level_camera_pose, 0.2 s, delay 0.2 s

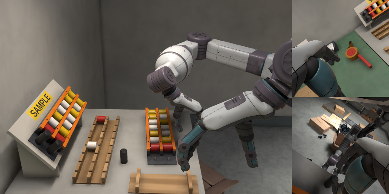R 174 632 1059, 0 100 1, 100 0 2, 40, tips 22 28 153, 34 88 155, 9 89 154. L 157 391 525, 0 100 0, 100 0 -4, 119, tips 22 14 152, 30 -130 154, 6 -130 154. Base. Camera 726, 0 42 91, 100 0 0
R543658515500600501600500502040t500500500i500500500m500500500 L539598381500600500600500496119t500500500i500500500m500500500 B500500500

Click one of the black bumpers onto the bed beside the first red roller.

R544666515500600501600500502031t500505500i500495500m500495500
